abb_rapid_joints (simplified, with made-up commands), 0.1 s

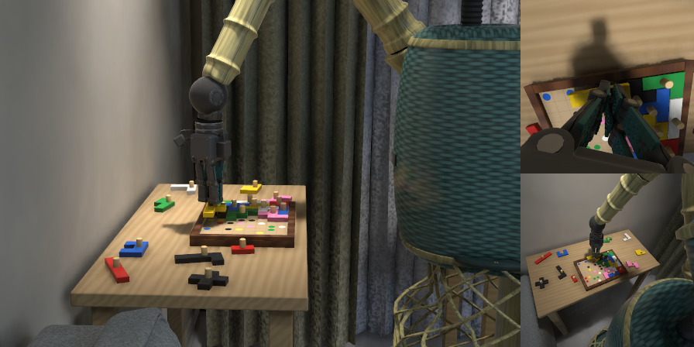R joints 147 -3 19 119 -17 -29 58, 613 -47 77, 0 0 -100, -44 -90 0, 5. Torso joints 497. Camera 407 1596 502, 5 -97 -22, -100 -5 0
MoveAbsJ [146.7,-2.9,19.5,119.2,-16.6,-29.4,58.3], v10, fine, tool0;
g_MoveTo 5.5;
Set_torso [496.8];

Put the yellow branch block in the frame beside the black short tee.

MoveAbsJ [145.8,-3.5,19.1,119.3,-16.4,-28.1,58.6], v80, fine, tool0;
g_MoveTo 0.0;
